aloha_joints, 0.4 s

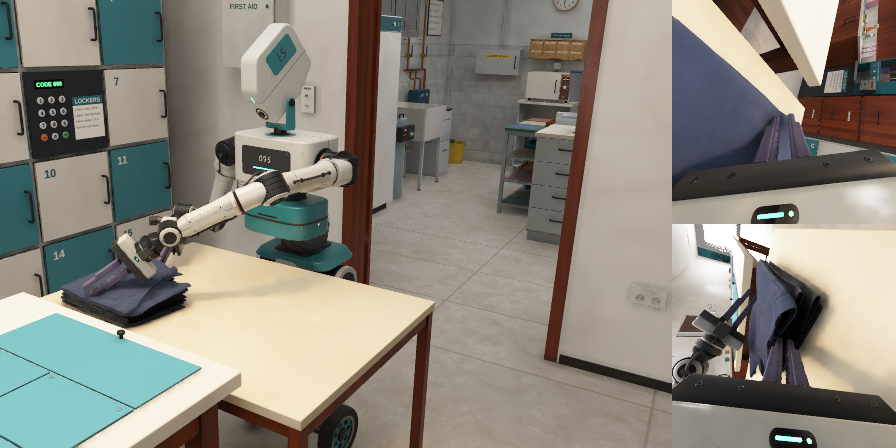R joints -9 25 -13 131 -159 49 93, 489 -146 42, 82 38 -43, -39 -19 -90, 7. L joints 90 -4 -126 44 -56 11 83, 731 -113 62, 60 -56 -57, 42 -39 82, 15. Torso joints 309. Base. Camera 1635 1294 725, -79 -54 -29, -57 82 3
[1.578, -0.064, -2.198, 0.776, -0.983, 0.190, 1.456, 0.12, -0.159, 0.440, -0.219, 2.283, -2.772, 0.855, 1.617, 0.05, 0.309, 0.000, 0.000, 0.000]

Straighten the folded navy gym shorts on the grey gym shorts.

[1.578, -0.065, -2.198, 0.774, -0.983, 0.192, 1.456, 0.12, -0.180, 0.445, -0.217, 2.301, -2.778, 0.854, 1.622, 0.05, 0.308, 0.000, 0.000, 0.000]
